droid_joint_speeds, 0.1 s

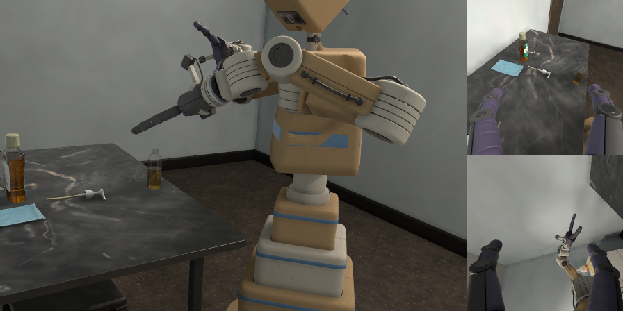R joints 69 23 -43 134 -40 -21 -63, 320 75 382, 20 98 7, -36 13 -92, 126, tips 0 -74 146, 0 74 147. L joints 96 130 -65 136 -45 30 -168, 302 433 258, 77 -40 -50, -39 -91 13, 126, tips 0 75 146, 0 -74 147. Torso joints 364. Camera -30 1351 460, 19 -95 -27, -98 -21 6

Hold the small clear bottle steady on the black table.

[-0.33, -0.03, -0.28, -0.14, 0.50, -0.15, 1.78, 0.00, 0.000, 0.000, 0.000, 0.000, 0.000, 0.000, -0.01, 0.00, 0.04, 0.00, -0.01, 0.02, 0.02, 0.00, 0.000, 0.000, 0.000, 0.000, 0.000, 0.000, -0.008]
